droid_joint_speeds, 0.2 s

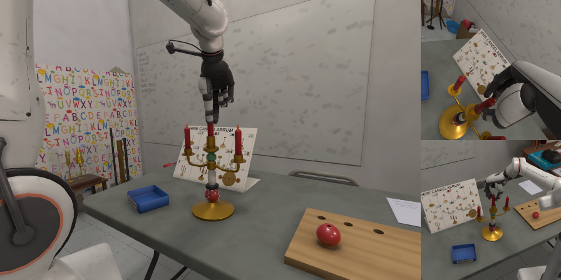R joints -22 -1 100 4 57 -47, 549 281 335, -1 -1 -100, 69 72 -1, 22, tips 21 43 176, 34 88 178, 9 85 178, -14 57 94, -30 55 85. Torso joints 419. Base. Camera 127 -311 378, 57 81 -16, 81 -58 -3

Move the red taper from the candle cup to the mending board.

[0.00, 0.00, 0.03, 0.02, -0.03, 0.00, 0.89, 0.002, 0.018, 0.000, 0.000, -0.018, 0.000, 0.000, -0.016, 0.000, 0.000, 0.000, 0.000, 0.000, 0.000, 0.000, 0.000, 0.000, 0.000, 0.00]
